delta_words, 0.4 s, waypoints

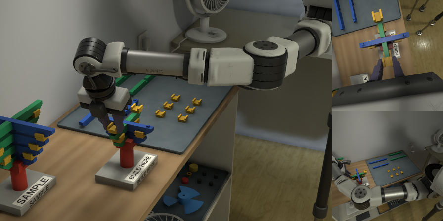R -123 644 1164, 15 93 35, 92 0 -40, 25. Base. Camera 814, 0 46 89, 100 -1 0

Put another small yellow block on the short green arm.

R down 4 tipaway 0 close 25 B500500500
